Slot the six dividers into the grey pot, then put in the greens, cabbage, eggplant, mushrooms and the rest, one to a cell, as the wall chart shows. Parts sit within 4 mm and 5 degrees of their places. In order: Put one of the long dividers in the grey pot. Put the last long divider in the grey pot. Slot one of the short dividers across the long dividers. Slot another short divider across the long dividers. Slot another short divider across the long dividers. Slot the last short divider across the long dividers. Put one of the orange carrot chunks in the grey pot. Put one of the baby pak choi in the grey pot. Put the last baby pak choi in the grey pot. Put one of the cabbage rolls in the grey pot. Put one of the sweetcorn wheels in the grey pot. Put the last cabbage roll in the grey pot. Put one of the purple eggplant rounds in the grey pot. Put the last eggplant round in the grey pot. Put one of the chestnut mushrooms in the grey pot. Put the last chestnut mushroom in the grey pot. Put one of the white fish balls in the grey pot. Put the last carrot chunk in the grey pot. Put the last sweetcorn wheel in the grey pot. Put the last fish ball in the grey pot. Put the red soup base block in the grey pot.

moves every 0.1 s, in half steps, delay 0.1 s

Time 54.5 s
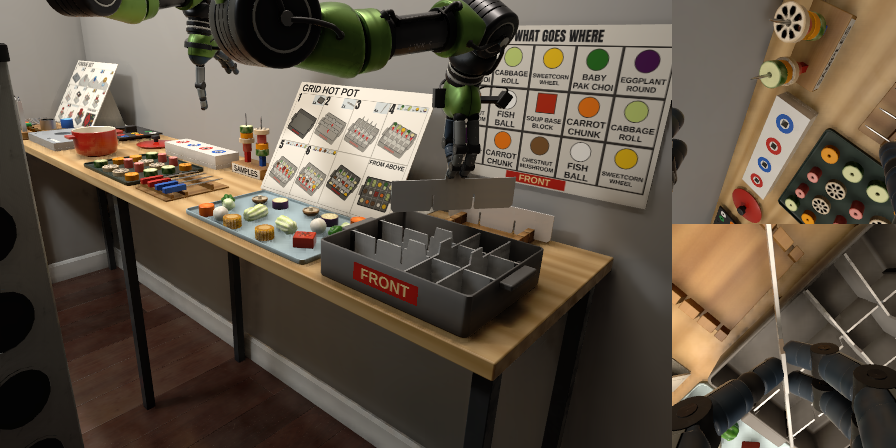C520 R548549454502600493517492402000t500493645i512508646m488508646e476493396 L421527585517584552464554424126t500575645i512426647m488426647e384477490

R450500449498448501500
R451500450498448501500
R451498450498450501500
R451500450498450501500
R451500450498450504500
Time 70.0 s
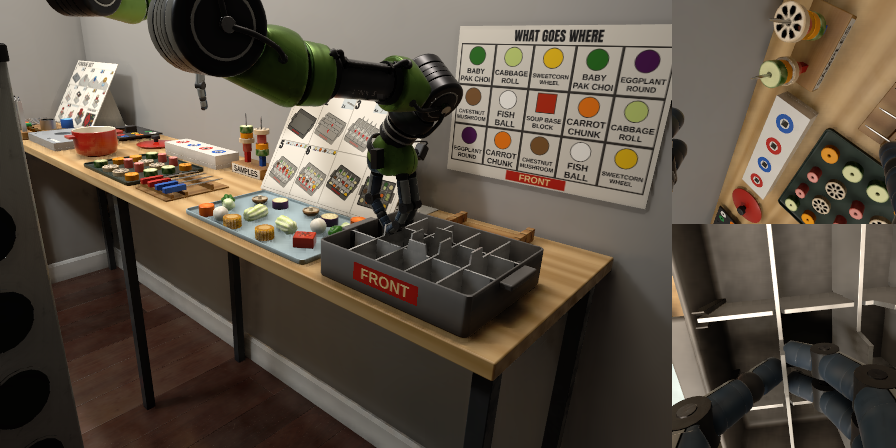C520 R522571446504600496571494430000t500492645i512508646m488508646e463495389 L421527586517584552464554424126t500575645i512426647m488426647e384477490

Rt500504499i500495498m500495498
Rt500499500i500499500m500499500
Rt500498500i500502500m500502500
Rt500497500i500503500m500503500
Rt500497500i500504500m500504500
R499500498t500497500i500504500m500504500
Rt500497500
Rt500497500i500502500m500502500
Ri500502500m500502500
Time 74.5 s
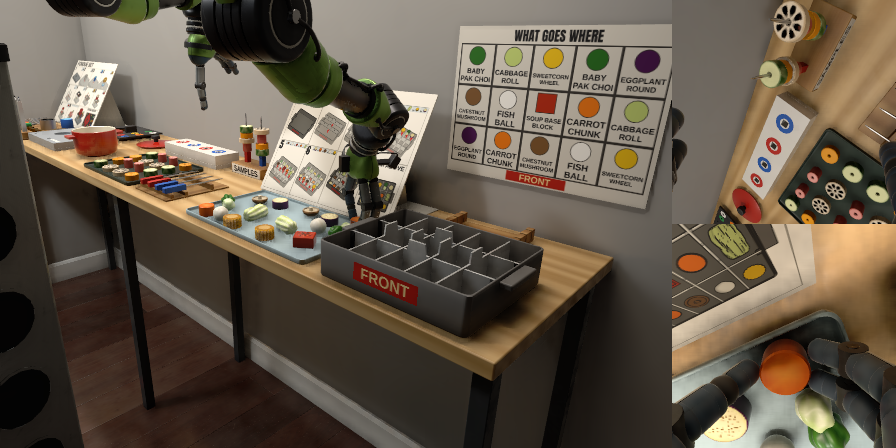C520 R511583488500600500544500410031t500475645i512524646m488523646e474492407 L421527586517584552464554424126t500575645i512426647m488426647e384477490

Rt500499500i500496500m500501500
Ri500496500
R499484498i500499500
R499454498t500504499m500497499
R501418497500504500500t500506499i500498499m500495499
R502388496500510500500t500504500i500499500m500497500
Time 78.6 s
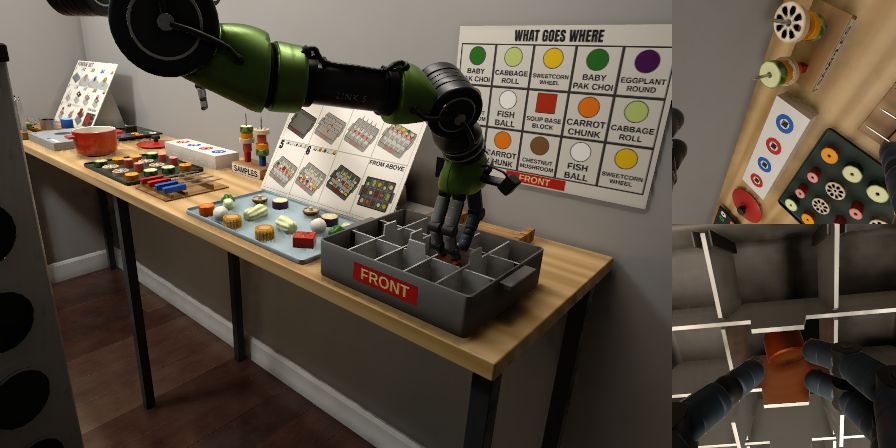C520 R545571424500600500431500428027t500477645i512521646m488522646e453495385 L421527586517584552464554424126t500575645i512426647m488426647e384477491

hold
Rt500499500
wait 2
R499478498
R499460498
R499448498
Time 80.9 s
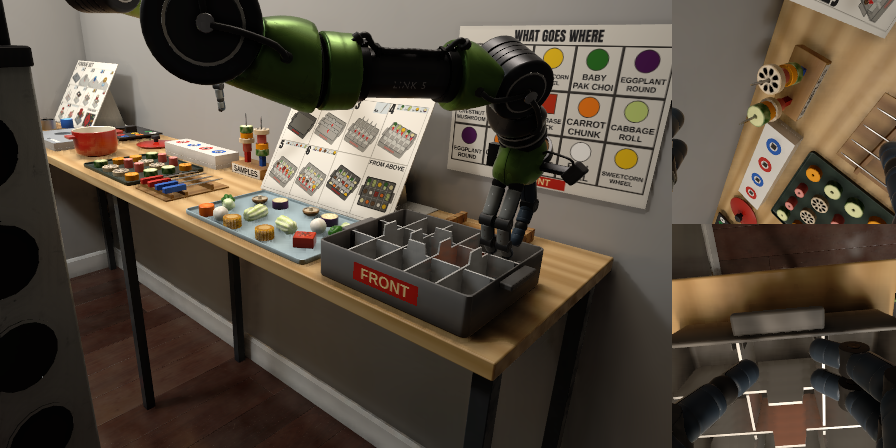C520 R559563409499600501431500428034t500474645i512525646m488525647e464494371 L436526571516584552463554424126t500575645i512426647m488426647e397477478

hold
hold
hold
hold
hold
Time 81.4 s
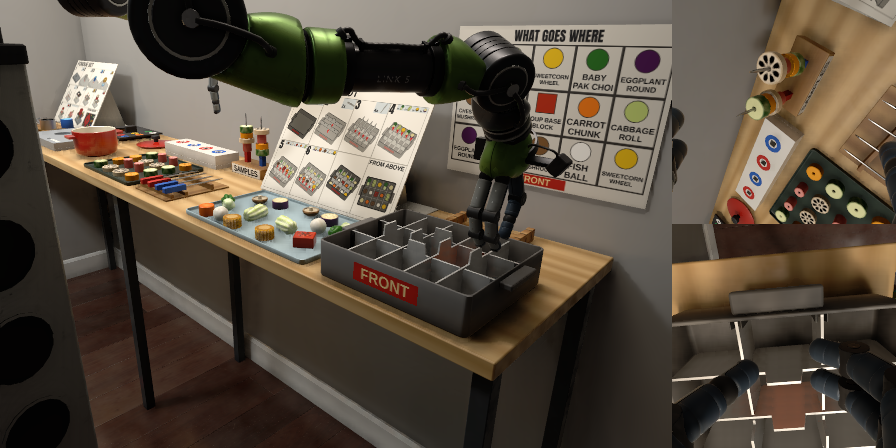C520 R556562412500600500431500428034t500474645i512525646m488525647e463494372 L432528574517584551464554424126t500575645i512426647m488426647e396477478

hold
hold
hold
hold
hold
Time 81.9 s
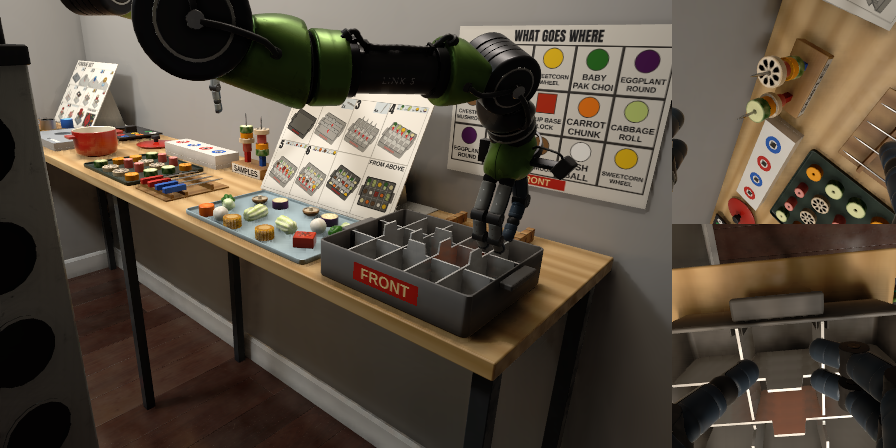C520 R556562412500600500431500428034t500474645i512525646m488525647e463494372 L433527574517584552464554424126t500575645i512426647m488426647e396477478

R495500503500490500500t500496500i500504500m500504500
R487500513500478500500t500487500i500512500m500512500
R477498524500464500500t500483500i500517500m500517500
R472498531500456500500
R470498532500452500500
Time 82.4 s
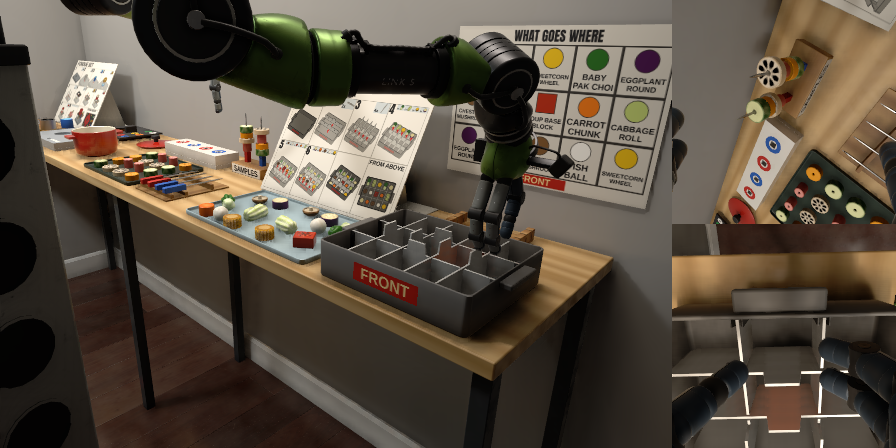C520 R555562413500600500437500422054t500464645i512534647m488534647e463494372 L433527573517584552464554424126t500575645i512426647m488426647e396477478

R469500533500450500500
R469500533501450502500
R470500535503448501500
R470498535503448501500
R470498535502448499500
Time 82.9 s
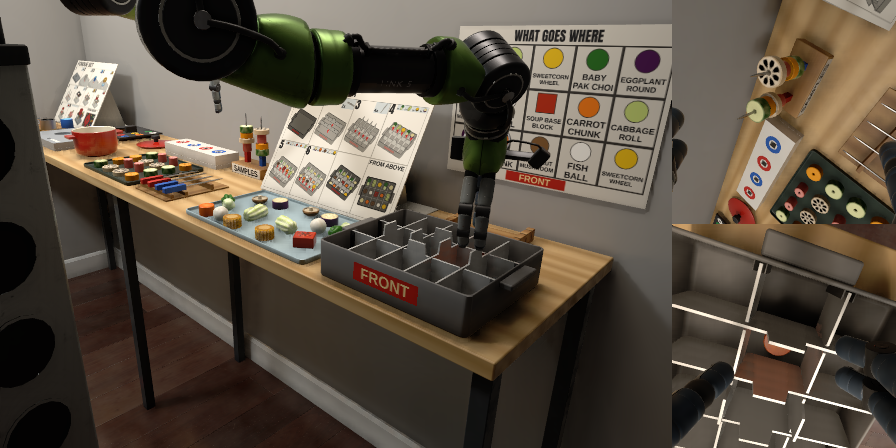C520 R549562420500600500467499406069t500457645i512542646m488542647e464494372 L433527573517584552464554424126t500575645i512426647m488426647e396477478

R469498533500448500500
R469500533500450500500
R467500534501450502500
R469500533501450502500
R470498535501448502500 L499498498
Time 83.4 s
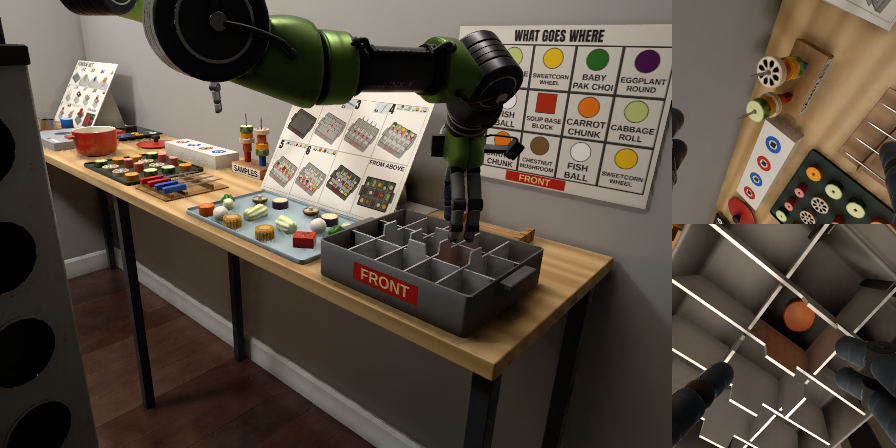C520 R543563427500600500501500400069t500457645i512542646m488542647e466495372 L433527573517584552464554424126t500575645i512426647m488426647e396477478

R470498535501448502500
R470498535500448500500
R469498533500448500500
R467498534500448500500
R467498534501450502500
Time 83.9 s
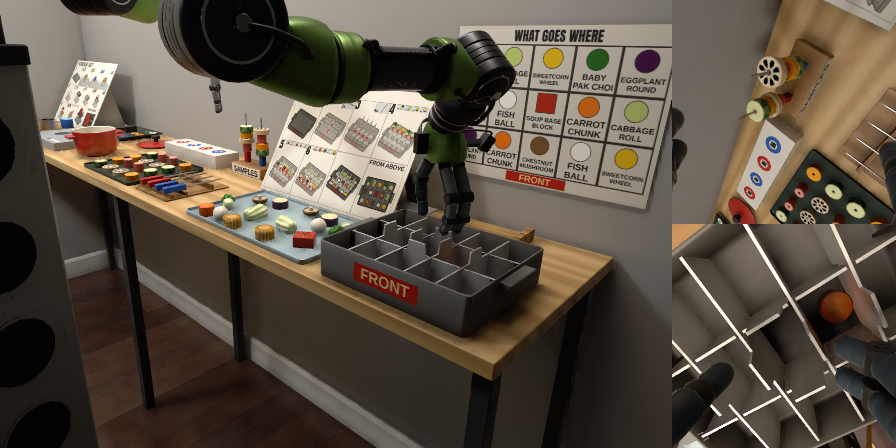C520 R537562434500600500536500407069t500457645i512542646m488542647e470495374 L433527573517584552464554424126t500575645i512426647m488426647e396477478

R467500534501450502500
R468500536500450500500
R467500534502448499500
R468498536501448497500
R466498537501448497500
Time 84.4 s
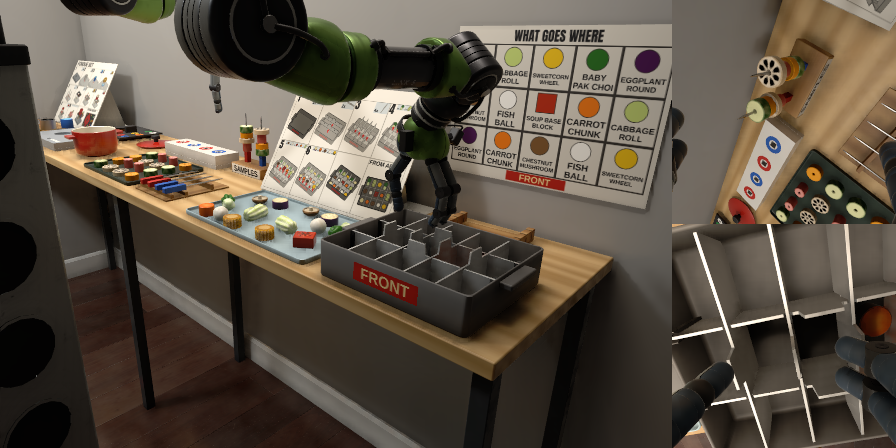C520 R531563441501600500566499425069t500457645i512542646m488542647e474495376 L433527573517584552464554424126t500575645i512426647m488426647e396477478

R465498538502450496500
R465498538502450496500
R463498539502450496500
R463498539502450496500
R463498539504450495500
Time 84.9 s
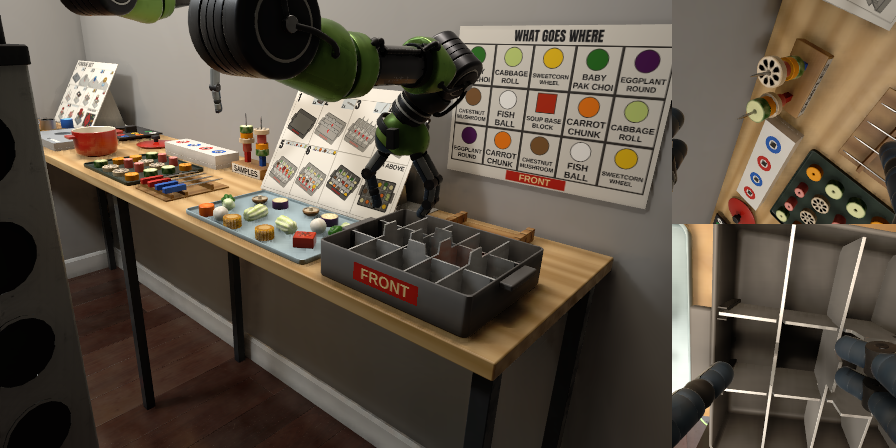C520 R525563449503600501588498452069t500457645i512542646m488542647e477495380 L433527573517584552464554424126t500575645i512426647m488426647e396477478

R463500539503450493500
R463500539503448493500
R463500539503448493500
R463498539501448494500
R463498539502450496500
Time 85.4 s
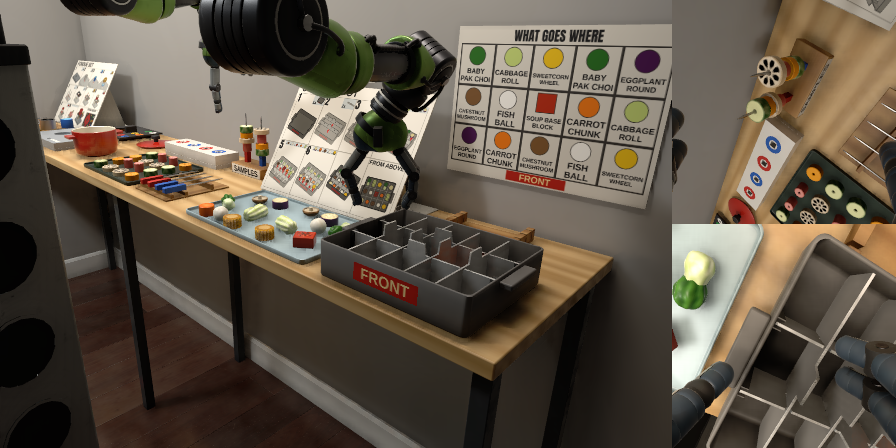C520 R518563457507600505599494485069t500457645i512542646m488542647e479494384 L433527573517584552464554424126t500575645i512426647m488426647e396477478

R463498539502450496500
R464498541502450496500
R464498541501450494500
R463498539501450494500
R463498539501450494500
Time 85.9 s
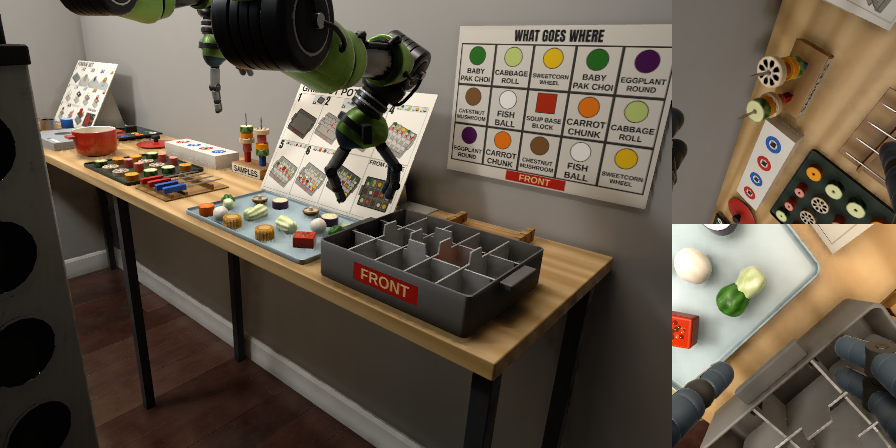C520 R511563466508599509598491519069t500457645i512542646m488542647e481493390 L433527573517584552464554424126t500575645i512426647m488426647e396477478

R463500539501448494500
R465502538501448497500
R469514533497450499500
R476526526492454502500
R485544518485460507500
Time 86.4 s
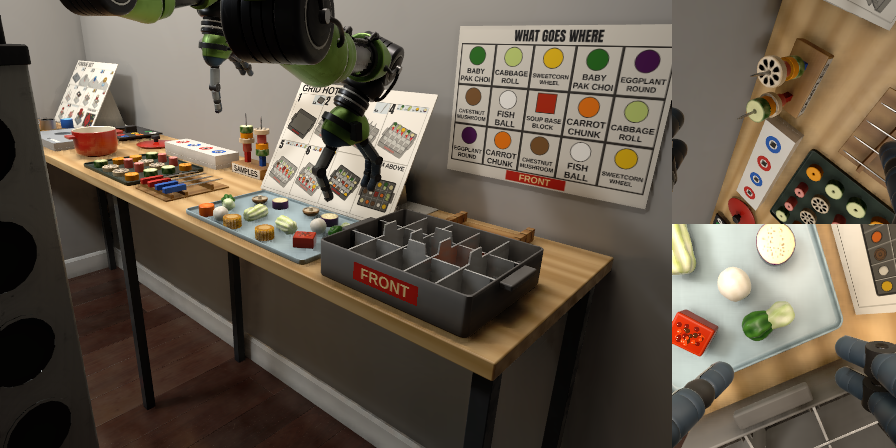C520 R504563474507599512585488552069t500457645i512542646m488542647e481492397 L433527573517584552464554424126t500575645i512426647m488426647e396477478

R495552510482464509500
R498552504482472509500
R500542500485478507500
R499526498490486504500
hold
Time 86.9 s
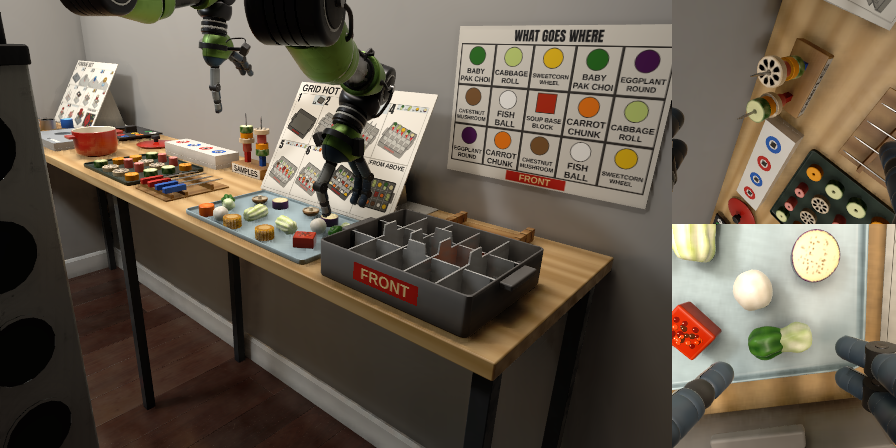C520 R502573476501600502571498571069t500457645i512542646m488542647e485486411 L433527573517584552464554424126t500575645i512426647m488426647e396477478

hold
hold
hold
hold
R498520497500498500500
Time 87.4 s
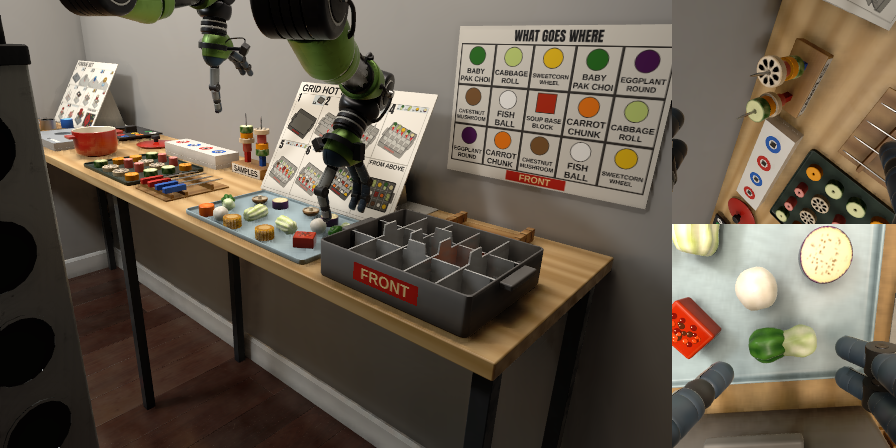C520 R502574476500600500568500573069t500457645i512542646m488542647e486485414 L433527573517584552464554424126t500575645i512426647m488426647e396477478

R495538496500496500500
R495552496
R496550498t500505500i500496500m500496500
R496538498i500495500m500495500
R498524497t500505500i500495500m500495500
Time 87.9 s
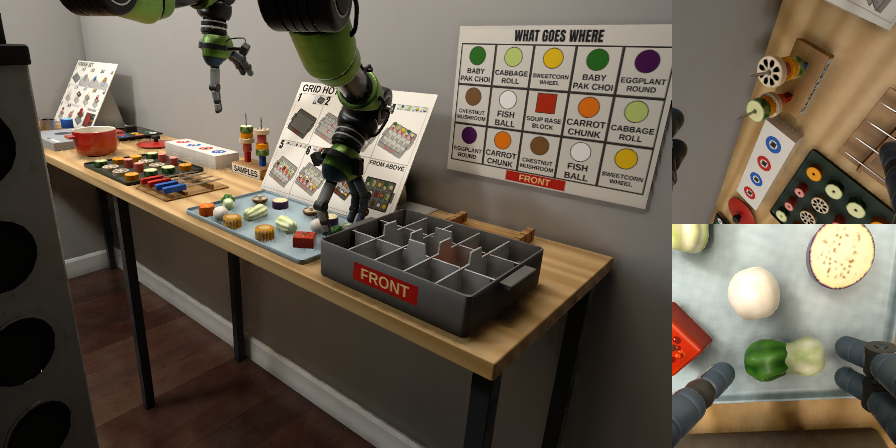C520 R501582476500600500567500574065t500459645i512541646m488541647e487483418 L433527573517584552464554424126t500575645i512426647m488426647e396477478

Rt500505500i500495500m500495500
Rt500505500i500495500m500495500
Rt500505500i500495500m500495500
R499498498t500499500i500499500m500499500
Rt500503500i500498500m500498500
hold
R499482498t500504500
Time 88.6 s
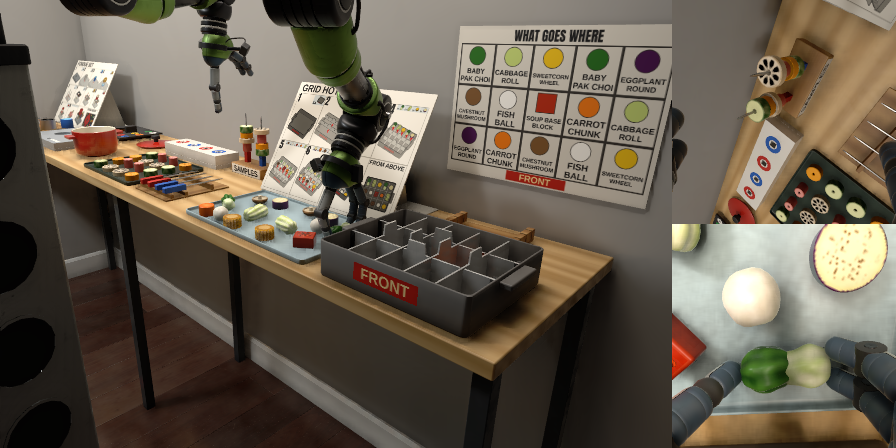C520 R501585476500600500567500574055t500463645i512536647m488536647e488481421 L433527573517584552464554424126t500575645i512426647m488426647e396477478

R501454497i500497500m500497500
R501426497503506498500t500504500
R500408496511514495500
R499406491518526491500
R501414490523534491500
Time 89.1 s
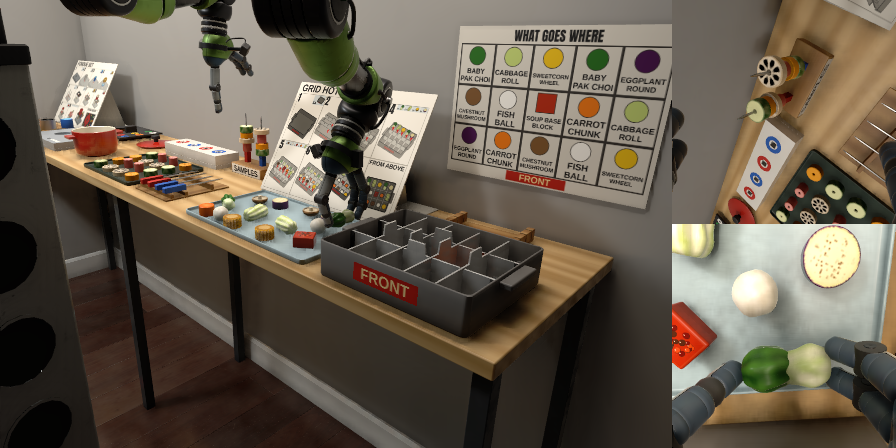C520 R501576476501600502569498573054t500465646i512536647m488536647e486486413 L433527573517584551464554424126t500575645i512426647m488426647e396477478

R508432486519540493500
R517456482512546497500
R527476479506550501500
R533490477502552503500
R536496475500552504500
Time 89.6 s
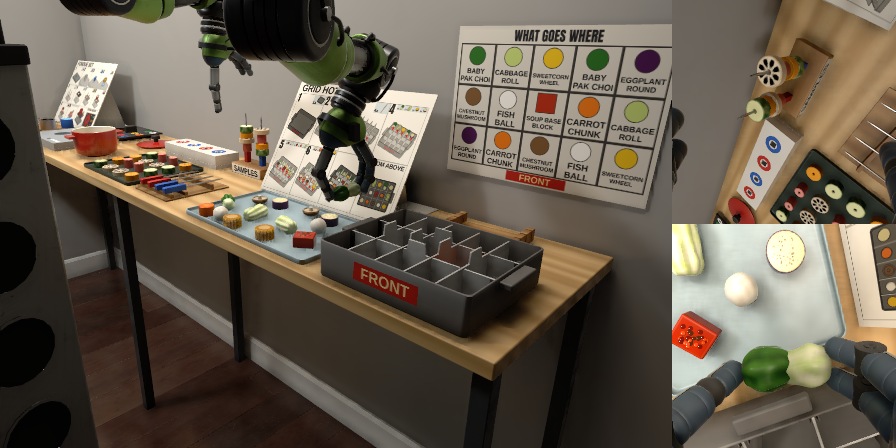C520 R503563474507599511585488551054t500465646i512536647m488536647e482491398 L433527573517584552464554424126t500575645i512426647m488426647e396477478

R535498474499550506500
R534498472497550507500
R535498474497550507500
R538498474498552504500
R537498473498552504500
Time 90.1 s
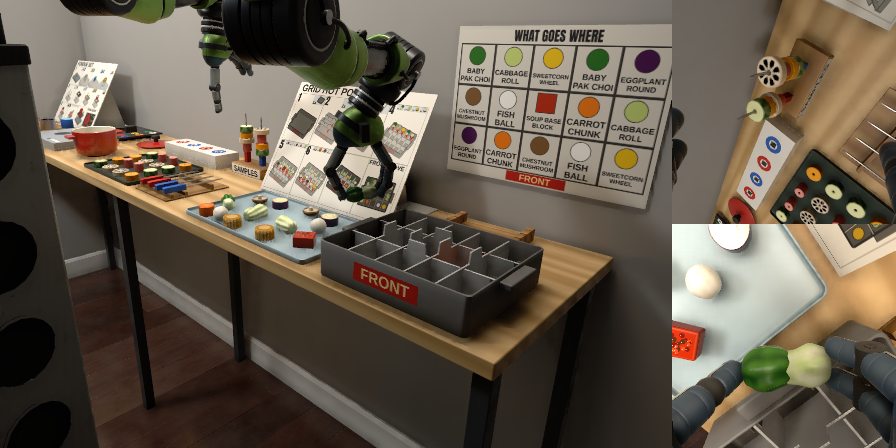C520 R510563469506599508598492519054t500465646i512536647m488536647e482492393 L433527573517584552464554424126t500575645i512426647m488426647e396477478

R535498474498552504500
R535498474499550506500
R536498475499550506500
R535500474499550506500
R537500473498552504500
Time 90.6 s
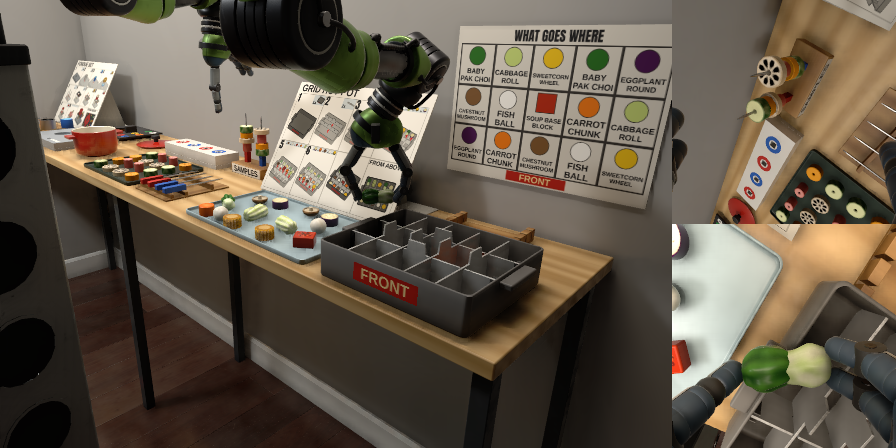C520 R518563465505600504599496484054t500465646i512536647m488536647e483493390 L433527573517584552464554424126t500575645i512426647m488426647e396477478

R535500474498552504500
R535498474498552504500
R536498475499550506500
R535498474500550504500
R535498474499552503500
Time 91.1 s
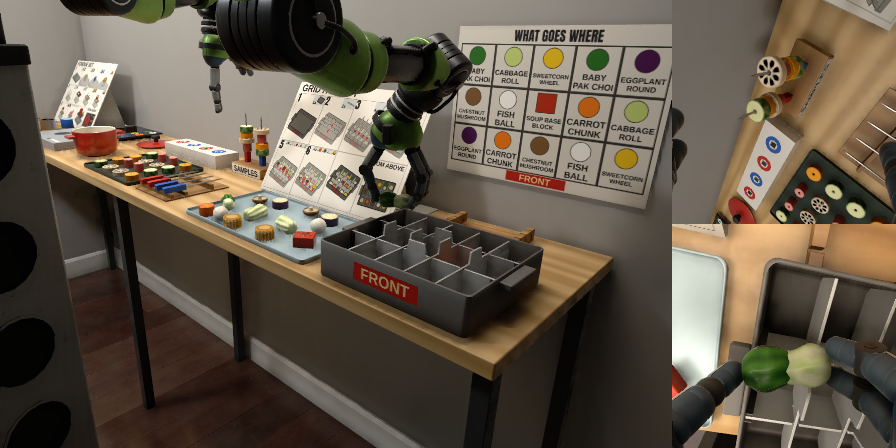C520 R526563459502600501585499448054t500465646i512536647m488536647e482494386 L433527573517584552464554424126t500575645i512426647m488426647e396477478

R535498474498552501500
R534498475498552501500
R533498477500550500500
R532500476501552502500
R532500476500552500500
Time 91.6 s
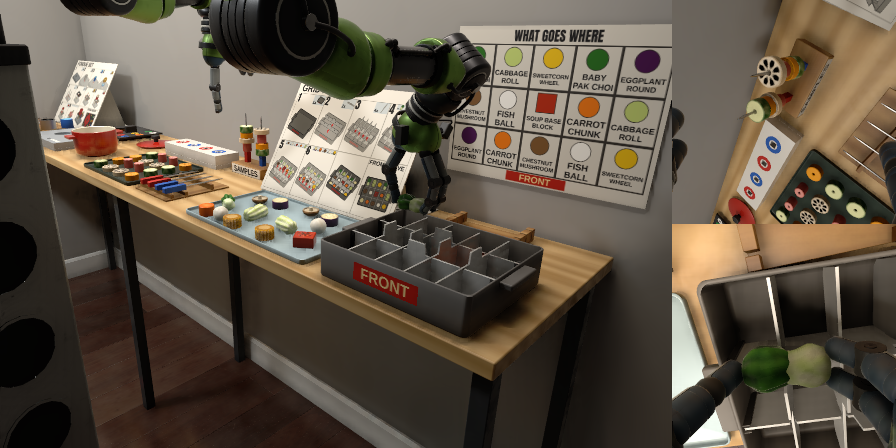C520 R532563455500600500565499424054t500465646i512536647m488536647e481494383 L433527573517584552464554424126t500575645i512426647m488426647e396477478

R532498476500552500500
R532498476500552500500
R532498476502552499500
R530498477502550499500
R532498476501550497500
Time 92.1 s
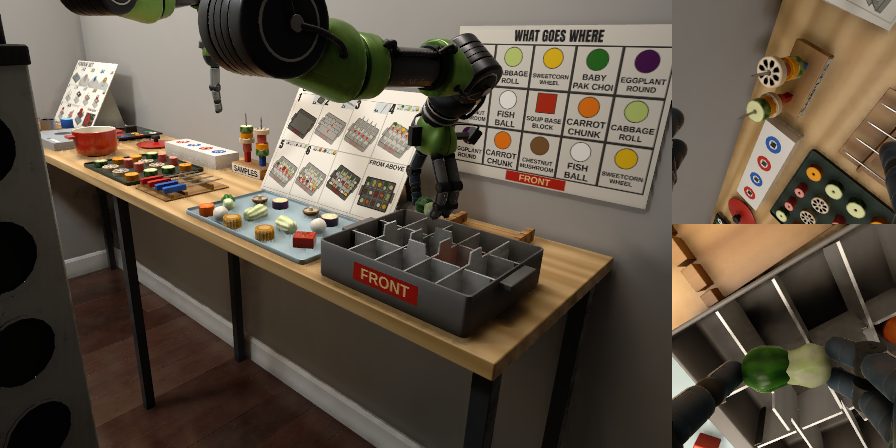C520 R539563450499600500534500406054t500465646i512536647m488536647e478494380 L433527573517584552464554424126t500575645i512426647m488426647e396477478

R530498477499550498500
R530500477499552498500
R532500476500552500500
R533498477502552499500
R533498477502552499500
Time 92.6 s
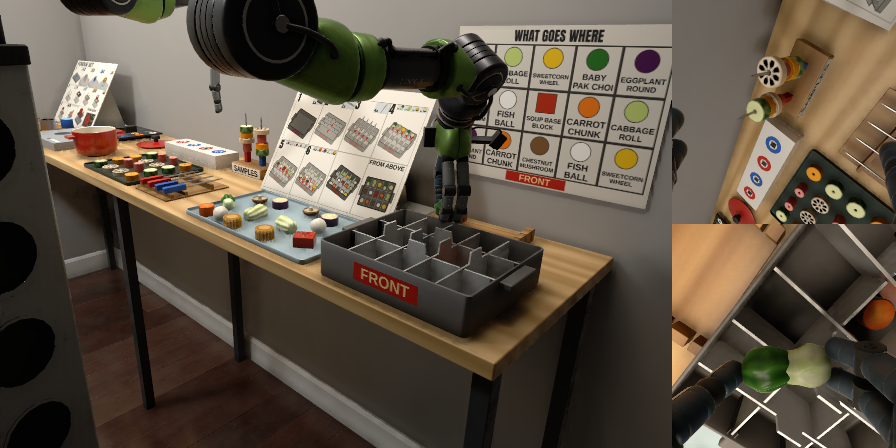C520 R545563446500600500500500400054t500465646i512536647m488536647e476495378 L433527573517584552464554424126t500575645i512426647m488426647e396477478

R532498476499552498500
R530498477499552498500
R530498477499550498500
R530498477500550500500
R530498477500550500500
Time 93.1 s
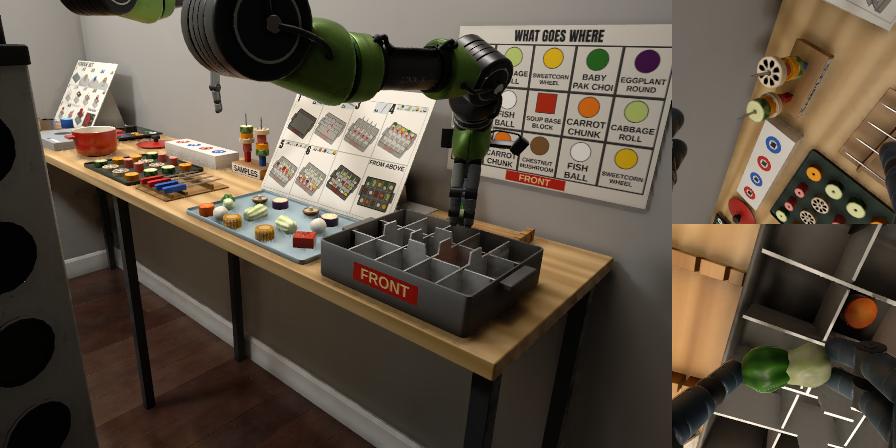C520 R552563442500600500465500406054t500465646i512536647m488536647e475495377 L433527573517584552464554424126t500575645i512426647m488426647e396477478

R530498477502552499500
R533498477501552497500
R528508480501544497500
R521526485499532498500
R510532489500520500500
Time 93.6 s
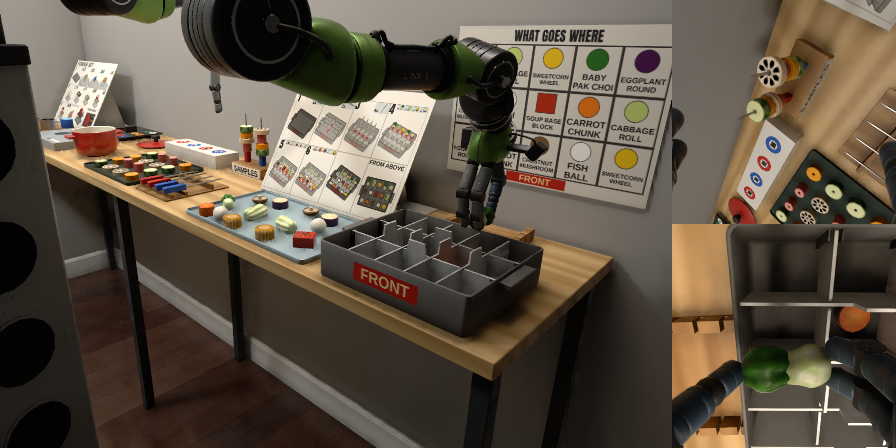C520 R558563437500600500435500424054t500465646i512536647m488536647e475495377 L433527573517584552464554424126t500575645i512426647m488426647e396477478

R503526493
R501512497
hold
hold
R499498498
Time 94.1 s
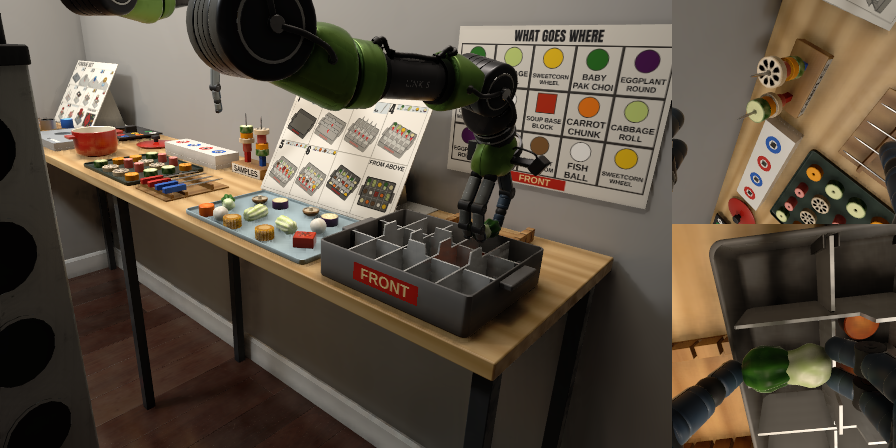C520 R559568436500600500429500430054t500465646i512536647m488536647e476495377 L433527573517584552464554424126t500575645i512426647m488426647e396477478

R499500498
R500506500
R498514501500498500500t500503500i500498500
Rt500501500i500499500m500499500
R498508501t500499500i500501500m500501500
R497502499500498500500t500498500i500502500m500502500
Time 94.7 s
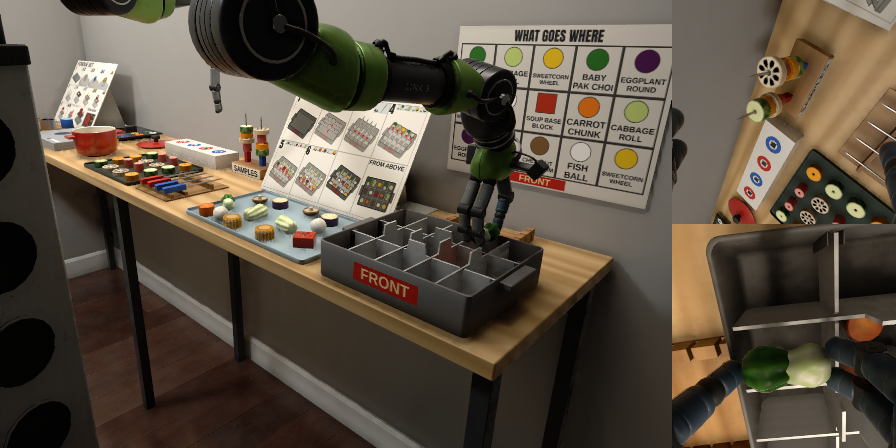C520 R559569437500600500429500429055t500464646i512536647m488536647e476495378 L433527573517584552464554424126t500575645i512426647m488426647e396477478

R499500498t500497500i500504500m500504500
Rt500497500
Ri500502500m500502500
hold
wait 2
R499482498
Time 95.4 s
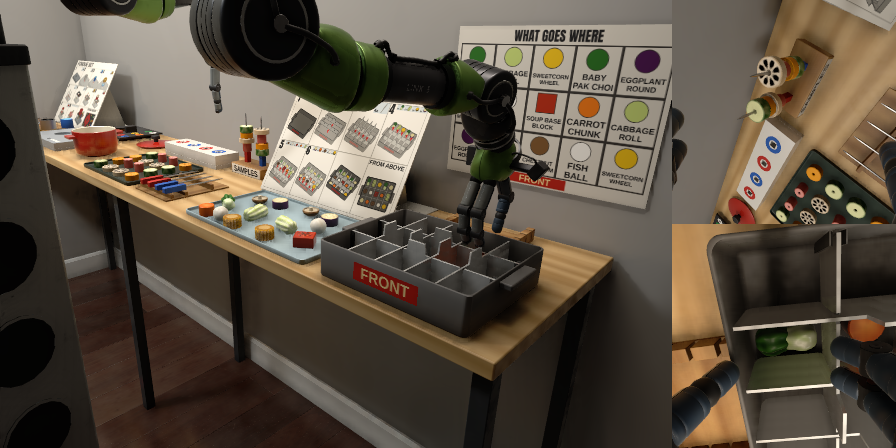C520 R559570437500600500430500429062t500461646i512539647m488539647e477495378 L433527573517584552464554424126t500575645i512426647m488426647e396477478

R499466498
R499456498
R499458498
R499470498
hold
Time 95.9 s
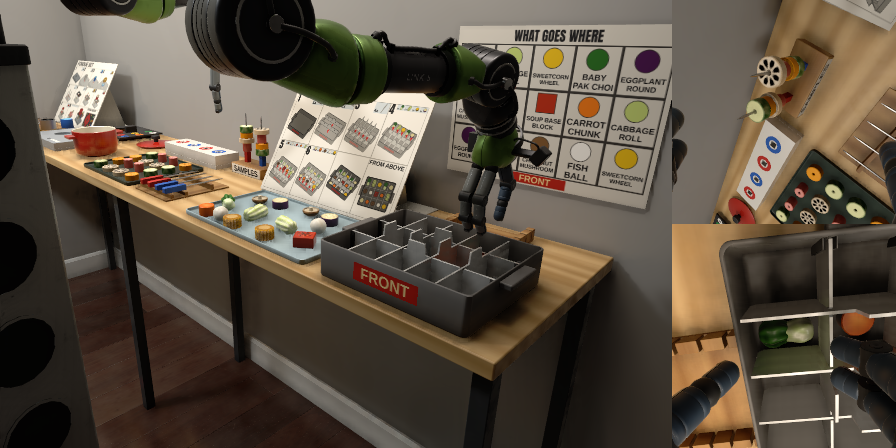C520 R559564437500600500430500429062t500461646i512539647m488539647e476495377 L433527573517584552464554424126t500575645i512426647m488426647e396477478

hold
hold
hold
B501502500
B504510500
R497498499 B508521500
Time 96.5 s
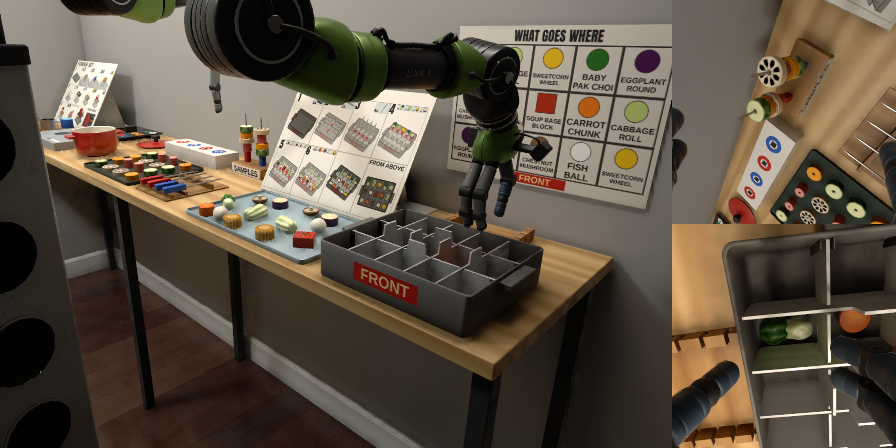C520 R559563437500600500430500429062t500461646i512539647m488539647e475495377 L433527574516584552464554424126t500575645i512426647m488426647e396477478

B513532500
B517541500
B520550499
B522557499
B524561499
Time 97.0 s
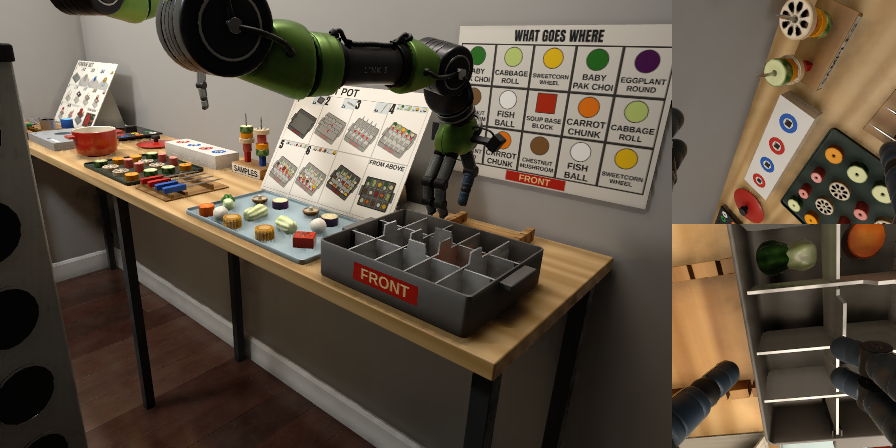C520 R545563454500600500430500429062t500461646i512539647m488539647e463495391 L419527590517584552464554424126t500575645i512426647m488426647e384476493

B526564500
B526564499
B525563499
B524559499
B522554500
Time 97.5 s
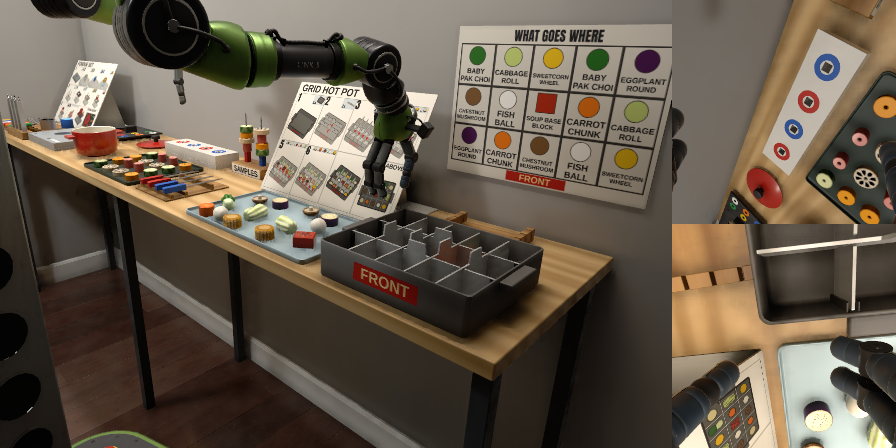C520 R521562483500600500430500429062t500461646i512539647m488539647e437495423 L395527620517584551464554424126t500575645i512426647m488426647e358477525

B519546500
B515538500
B511528500
B506517500
hold
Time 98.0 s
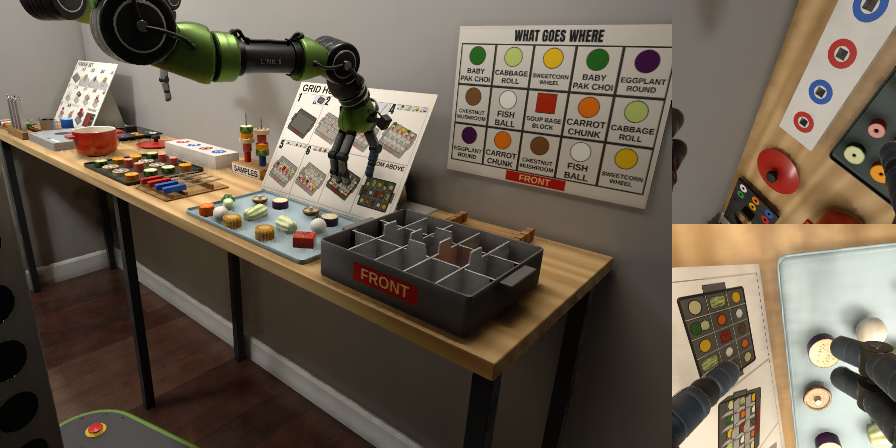C520 R508562497500600500430500429062t500461646i512539647m488539647e425495437 L382528635517584551464554424126t500575645i512426647m488426647e347477538

hold
hold
hold
hold
hold
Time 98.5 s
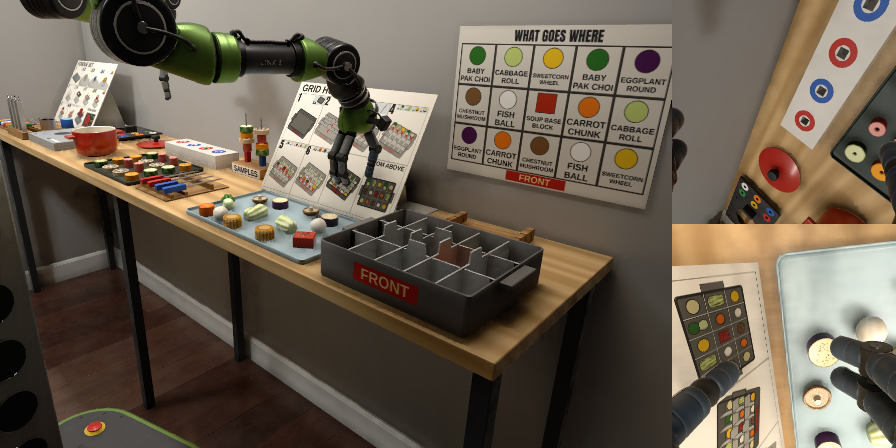C520 R509563497500600500430500429062t500461646i512539647m488539647e424495438 L383527634517584552464554424126t500575645i512426647m488426647e346477540

hold
hold
hold
hold
hold
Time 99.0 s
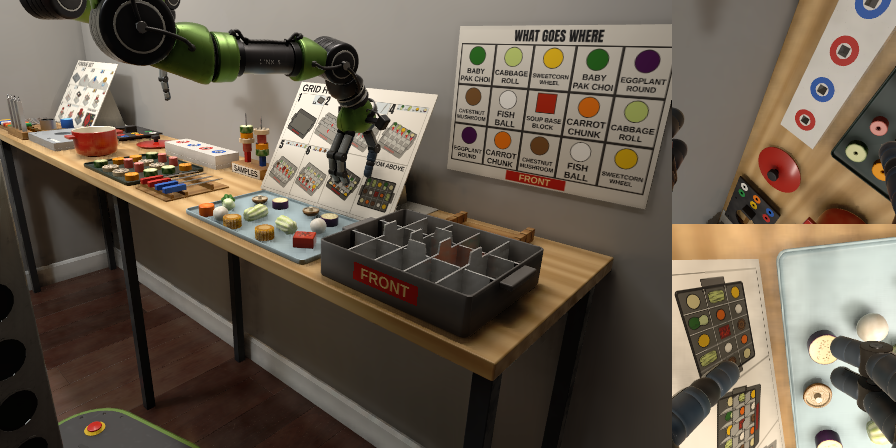C520 R508562497500600500430500429062t500461646i512539647m488539647e424495438 L382527635517584551464554424126t500575645i512426647m488426647e345477540

hold
hold
R472498508500490500500t500496500i500503500m500503500
R444498516500478500500
R411498527500466500500
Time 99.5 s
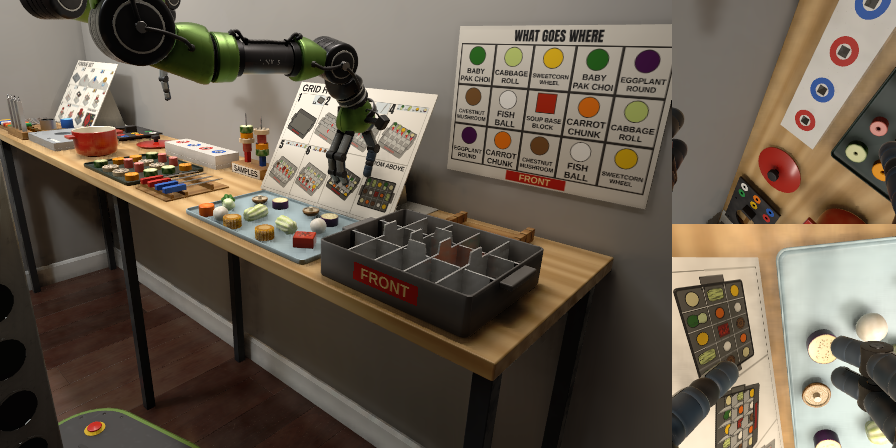C520 R507562498500600500431500427065t500459646i512540647m488540647e424495438 L383527635517584551464554424126t500575645i512426647m488426647e346477540

R390498535500456500500
R380498538500452500500
R379500539500450500500
R384500536501450502500
R392500534501450502500
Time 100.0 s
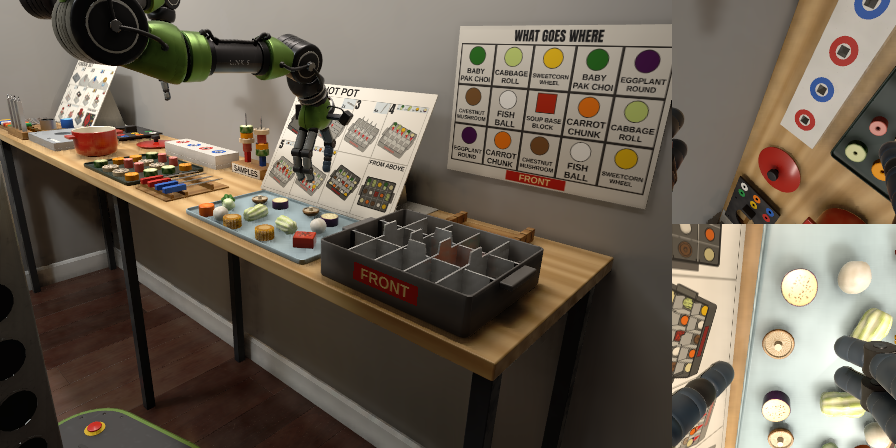C520 R486562505501600499455499410068t500457646i512542647m488542647e416495431 L382527635517584551464554424126t500575645i512426647m488426647e346477540

R404498531501448502500
R414500527501448502500
R425500523503448501500
R433500520501450502500
R441498518501450502500
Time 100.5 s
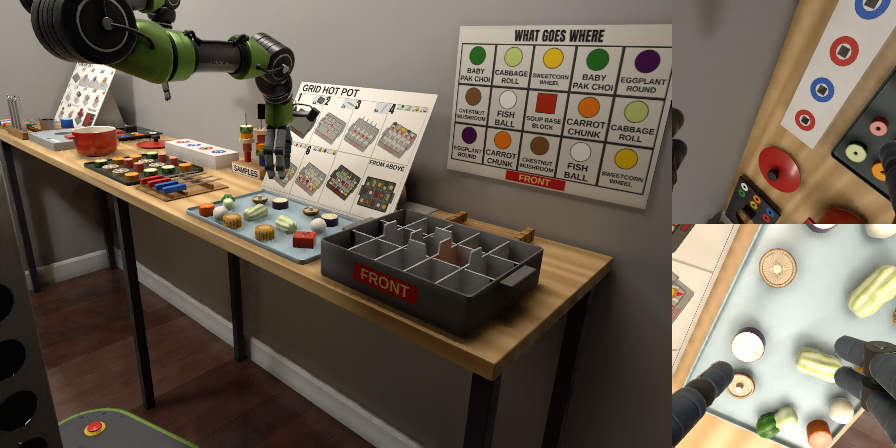C520 R468562511501600499489500401068t500457646i512542647m488542647e413494426 L383527635517584551464554424126t500575645i512426647m488426647e346477540

R441502518501450502500
R428514523501452502500
R410528529501458502500
R393544535501468502500
R385554535501478502500
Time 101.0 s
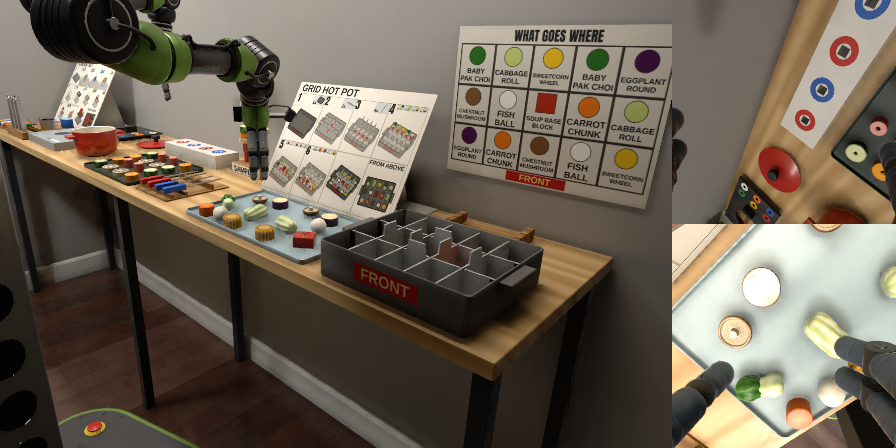C520 R454565516500600500521500402068t500457646i512542647m488542647e414494425 L383527635517584551464554424126t500575645i512426647m488426647e346477540

R397554531501486502500
R416544524501492502500
R446528515
hold
hold
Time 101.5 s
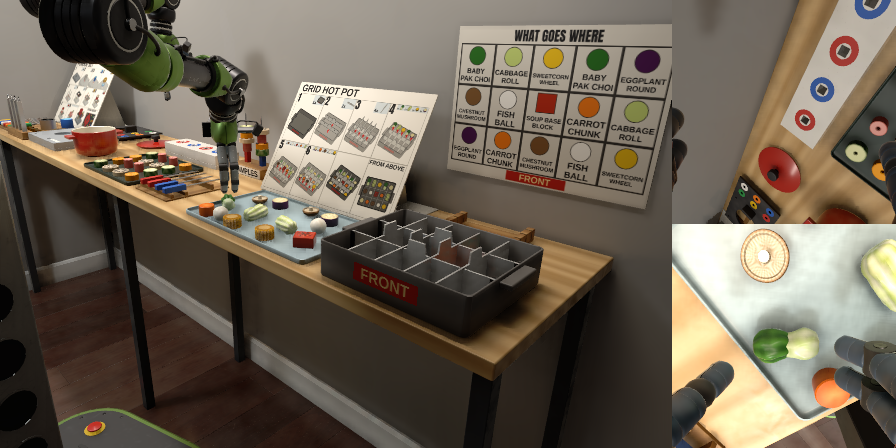C520 R436574521500600500529500404068t500457646i512542647m488542647e417494425 L382527635517584551464554424126t500575645i512426647m488426647e346477540

R497502499
R499500498500498500500
hold
hold
hold
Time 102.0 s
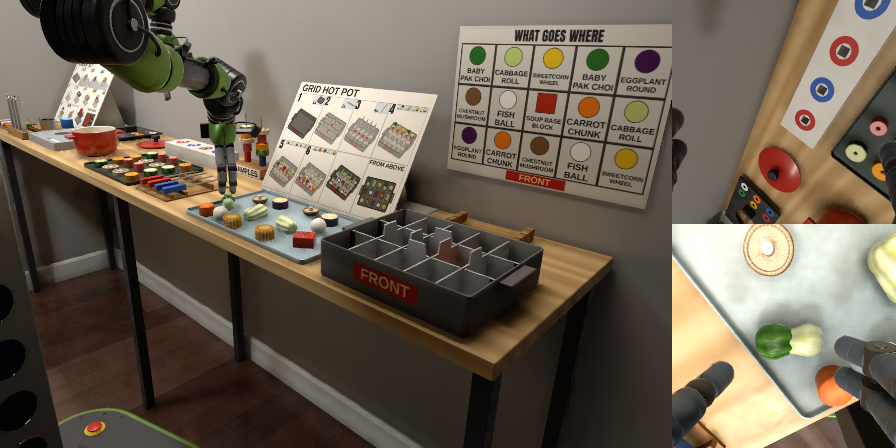C520 R436574522500600500530500405068t500457646i512542647m488542647e418494425 L382527635517584551464554424126t500575645i512426647m488426647e346477540

R502516496502506499500
R506534494502510499500t500503500i500497500m500497500
R505548492500512500500
R503546493500508500500
R503534493t500503499i500498499m500498499
R504520491t500501500i500499500m500499500
